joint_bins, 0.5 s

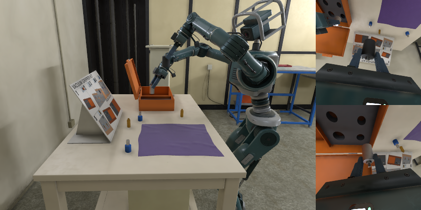R joints 108 -1 -114 59 -74 47 -157, 627 100 160, 45 35 -83, -61 79 0, 31. L joints 131 56 -95 105 -90 93 -123, 490 283 362, 57 10 -82, -18 98 0, 38. Torso joints 399. Base. Camera 279 1324 441, 23 -92 -31, -97 -25 1

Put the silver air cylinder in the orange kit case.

111 108 117 92 121 126 146 0 128 128 128 128 128 128 128 65 128 128 128 128
